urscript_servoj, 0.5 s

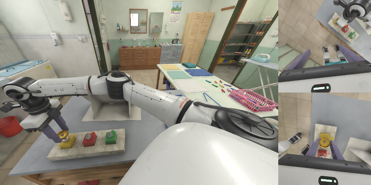R joints 89 6 -86 55 -93 92 5, 572 -38 122, 0 0 -100, 70 -72 0, 48. L joints 141 23 -112 83 -45 97 -126, 426 112 391, 0 0 -100, 0 -100 0, 128. Torso joints 371. Base. Head -52 34. Camera 125 -69 538, 51 -65 -57, -78 -62 0
servoj([1.5476, 0.0993, -1.5015, 0.9600, -1.6272, 1.6098, 0.0898]) # right
rq_move(160) # right
servoj([2.4570, 0.3960, -1.9508, 1.4500, -0.7809, 1.6991, -2.1950]) # left
rq_move(0) # left
set_torso([0.371])
set_base([0.000, 0.000, 0.0000])
set_head([-0.9009, 0.6007])

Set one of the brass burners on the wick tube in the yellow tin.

servoj([1.5277, 0.0994, -1.5103, 0.9590, -1.6368, 1.5894, 0.0889]) # right
rq_move(178) # right
set_base([0.000, 0.000, 0.0002])
set_head([-0.8994, 0.6008])
